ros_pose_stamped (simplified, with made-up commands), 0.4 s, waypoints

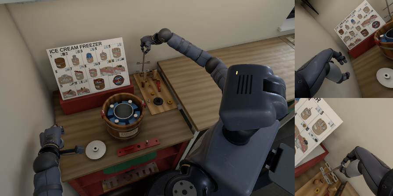R 703 -373 311, 15 -2 -99, 98 -14 15, 0, tips 15 37 124, 16 56 126, 6 45 62, -10 42 56, -22 42 51. L 590 314 296, 29 -18 -94, -80 49 -34, 32, tips 14 -24 124, 24 -70 125, 6 -71 125, -10 -40 66, -21 -39 60. Base. Camera 105 395 1063, 36 -51 -78, -77 -64 6
right_pose: {position: {x: 0.7028, y: -0.3726, z: 0.3111}, orientation: {x: 0.753, y: 0.654, z: 0.050, w: 0.055}}
right_gripper: {position: 0.0000}
right_thumb: {thumb_x: 0.0155, thumb_y: 0.0365, thumb_z: 0.1241}
right_index: {index_x: 0.0163, index_y: 0.0563, index_z: 0.1257}
right_middle: {middle_x: 0.0063, middle_y: 0.0454, middle_z: 0.0624}
right_ring: {ring_x: -0.0099, ring_y: 0.0422, ring_z: 0.0559}
right_little: {little_x: -0.0220, little_y: 0.0422, little_z: 0.0506}
left_pose: {position: {x: 0.5898, y: 0.3137, z: 0.2963}, orientation: {x: -0.483, y: 0.858, z: -0.151, w: 0.086}}
left_gripper: {position: 0.0319}
left_thumb: {thumb_x: 0.0144, thumb_y: -0.0235, thumb_z: 0.1240}
left_index: {index_x: 0.0235, index_y: -0.0699, index_z: 0.1255}
left_middle: {middle_x: 0.0058, middle_y: -0.0710, middle_z: 0.1253}
left_ring: {ring_x: -0.0097, ring_y: -0.0405, ring_z: 0.0661}
left_little: {little_x: -0.0210, little_y: -0.0389, little_z: 0.0596}
base: {forward: 0.0000, left: 0.0000, turn_left: 0.000}

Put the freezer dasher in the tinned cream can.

right_pose: {position: {x: 0.6541, y: -0.2558, z: 0.3858}, orientation: {x: 0.804, y: 0.590, z: 0.042, w: 0.054}}
right_thumb: {thumb_x: 0.0162, thumb_y: 0.0490, thumb_z: 0.1200}
right_index: {index_x: 0.0181, index_y: 0.0442, index_z: 0.1214}
right_middle: {middle_x: 0.0063, middle_y: 0.0454, middle_z: 0.0623}
right_ring: {ring_x: -0.0104, ring_y: 0.0416, ring_z: 0.0567}
right_little: {little_x: -0.0214, little_y: 0.0413, little_z: 0.0509}
left_pose: {position: {x: 0.5897, y: 0.3141, z: 0.2961}, orientation: {x: -0.483, y: 0.858, z: -0.151, w: 0.086}}
left_gripper: {position: 0.0318}
left_thumb: {thumb_x: 0.0146, thumb_y: -0.0236, thumb_z: 0.1240}
left_index: {index_x: 0.0235, index_y: -0.0708, index_z: 0.1254}
left_middle: {middle_x: 0.0058, middle_y: -0.0709, middle_z: 0.1253}
left_ring: {ring_x: -0.0098, ring_y: -0.0405, ring_z: 0.0663}
left_little: {little_x: -0.0215, little_y: -0.0390, little_z: 0.0591}
